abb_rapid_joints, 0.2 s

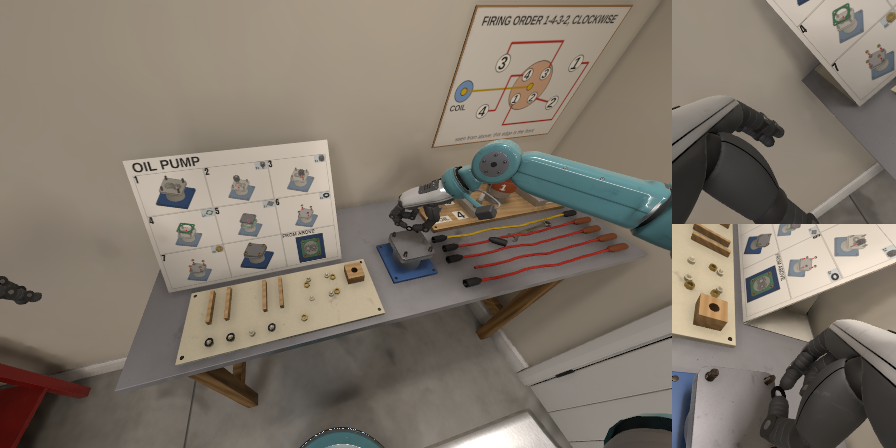R joints 79 71 -71 107 96 -56 -22, 495 -284 91, 0 0 -100, 60 80 0, 3, tips 18 33 106, 18 59 108, 6 44 67. L joints 50 111 -45 134 76 -46 40, 398 410 151, 0 0 -100, -100 0 0, 96, tips 15 12 123, 21 -106 124, 4 -106 125. Torso joints 253. Base. Head -14 44. Camera 169 -20 481, 69 -18 -70, -25 -97 0
T_ROB_R: MoveAbsJ [79.0,70.7,-71.3,107.5,96.1,-55.8,-21.6], vmax, fine, tool0;
T_ROB_R: g_MoveTo 3.4;
T_ROB_R: Set_thumb [17.8,33.3,106.3];
T_ROB_R: Set_index [18.3,59.0,108.0];
T_ROB_R: Set_middle [6.5,44.3,67.1];
T_ROB_L: MoveAbsJ [50.4,110.7,-44.9,133.6,76.4,-46.4,40.0], vmax, fine, tool0;
T_ROB_L: g_MoveTo 96.0;
T_ROB_L: Set_thumb [15.2,12.0,123.1];
T_ROB_L: Set_index [21.2,-105.7,124.2];
T_ROB_L: Set_middle [4.1,-106.2,125.3];
Set_torso [253.3];
Set_base [0.0,0.0,0.0];
Set_head [-14.2,44.4];

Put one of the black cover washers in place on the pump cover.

T_ROB_R: MoveAbsJ [77.3,71.4,-70.7,101.7,98.2,-55.1,-26.1], vmax, fine, tool0;
T_ROB_R: g_MoveTo 0.0;
T_ROB_R: Set_thumb [18.2,36.0,104.7];
T_ROB_R: Set_index [19.2,55.0,106.0];
T_ROB_R: Set_middle [6.5,44.3,65.1];
